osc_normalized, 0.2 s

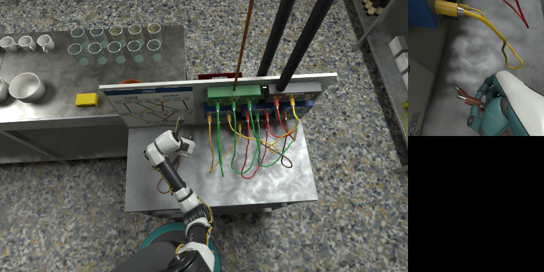R 453 -400 928, 54 4 -84, -66 -60 -45, 2, tips 18 34 106, 18 58 107, 7 45 63, -10 43 56, -22 42 50. Base. Camera 75 -272 2003, 30 -20 -93, -56 -83 -1

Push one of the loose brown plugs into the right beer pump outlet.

[-0.047, 0.087, 0.165, 0.020, -0.066, 0.321, 1.00, 0.000, 0.000, 0.000, 0.000, 0.000, 0.000, 0.000, 0.000, 0.000, 0.000, 0.000, 0.000, 0.000, 0.000, 0.000, 0.000, 0.000, 0.000]
